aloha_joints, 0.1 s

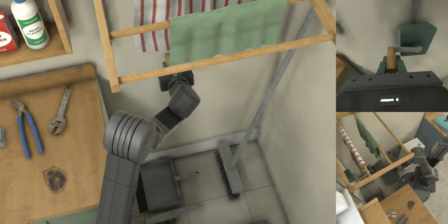R joints 81 45 86 -68 -37 -131, 269 -693 947, 67 -66 -35, -71 -71 -2, 24. Torso joints 335. Camera -271 96 2170, 31 -43 -85, -85 -53 -4
[1.415, 0.781, 1.504, -1.181, -0.645, -2.281, 0.22, 0.335]

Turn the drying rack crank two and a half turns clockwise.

[1.467, 0.743, 1.416, -1.373, -0.647, -2.090, 0.16, 0.335]
